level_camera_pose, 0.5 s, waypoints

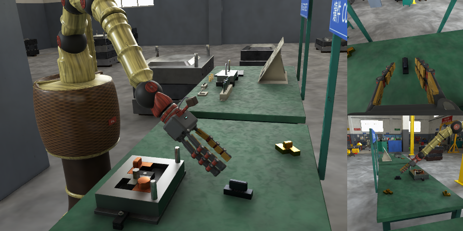R 108 403 766, 69 63 -35, -45 0 -90, 62. Camera 501, -2 33 95, 100 5 0
R527601442569563465455500410062

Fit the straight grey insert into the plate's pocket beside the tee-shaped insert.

R537613437570564467458500409028
